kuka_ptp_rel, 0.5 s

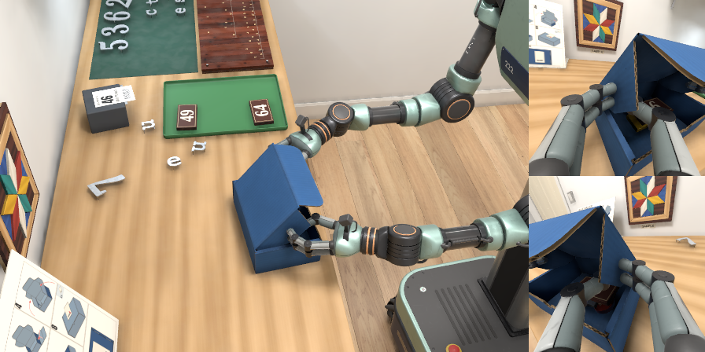R joints 10 -2 84 68 -30 26, 675 -113 930, 87 48 -11, 47 -88 -12, 1, tips 0 -8 145, 12 10 147, -12 11 147. L joints 9 -4 86 64 -29 28, 673 104 931, 88 -46 -12, -45 -89 11, 2, tips 0 10 145, 12 -8 146, -12 -10 147. Torso joints 728. Base. Camera 934 955 1957, -16 -70 -69, -98 22 0

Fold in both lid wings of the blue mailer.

R: PTP_REL {A1 -0.33, A2 -0.10, A3 0.26, A4 -0.18, A5 0.32, A6 -0.98}
R: GRIP(0.0)
R: SET_thumb({thumb_x 0.0, thumb_y -1.0, thumb_z 1.1})
R: SET_middle({middle_x 0.0, middle_y 1.0, middle_z 0.3})
L: PTP_REL {A1 -0.52, A2 -0.41, A3 1.89, A4 -5.46, A5 -0.81, A6 2.82}
L: GRIP(0.0)
L: SET_thumb({thumb_x 0.0, thumb_y 3.2, thumb_z 1.4})
L: SET_index({index_x 0.0, index_y -4.4, index_z 2.1})
L: SET_middle({middle_x 0.0, middle_y -4.5, middle_z 2.5})
